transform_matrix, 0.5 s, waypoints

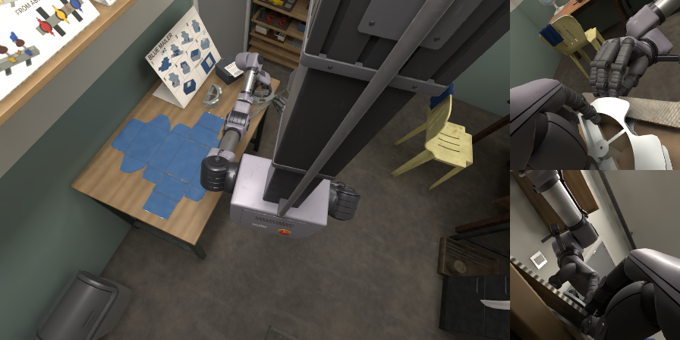R 658 74 838, 61 79 -6, -1 9 100, 0, tips 15 39 124, 21 53 125, 5 54 125, -11 54 121, -29 50 109. L 685 151 855, 1 0 -100, -25 97 -1, 53, tips 16 2 125, 24 -87 127, 5 -44 73, -11 -40 65, -27 -38 58. Base. Camera -300 98 1940, 43 -1 -90, 20 -97 10
right matrix: -0.795 -0.014 0.607 0.658 0.604 0.089 0.792 0.074 -0.066 0.996 -0.062 0.838; gripper: 0.000; thumb: 0.015 0.039 0.124; index: 0.021 0.053 0.125; middle: 0.005 0.054 0.125; ring: -0.011 0.054 0.121; little: -0.029 0.050 0.109
left matrix: -0.968 -0.251 0.014 0.685 -0.251 0.968 -0.005 0.151 -0.012 -0.008 -1.000 0.855; gripper: 0.053; thumb: 0.016 0.002 0.125; index: 0.024 -0.087 0.127; middle: 0.005 -0.044 0.073; ring: -0.011 -0.040 0.065; little: -0.027 -0.038 0.058
base: 0.000 0.000 0.000

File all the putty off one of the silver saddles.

right matrix: -0.794 -0.013 0.608 0.649 0.605 0.088 0.791 0.082 -0.064 0.996 -0.062 0.840; thumb: 0.022 0.075 0.104; index: 0.019 0.030 0.112; middle: 0.005 0.043 0.119; ring: -0.011 0.051 0.120
left matrix: -0.970 -0.242 0.010 0.682 -0.242 0.970 -0.022 0.149 -0.004 -0.024 -1.000 0.846; gripper: 0.061; thumb: 0.015 0.004 0.125; index: 0.025 -0.097 0.126
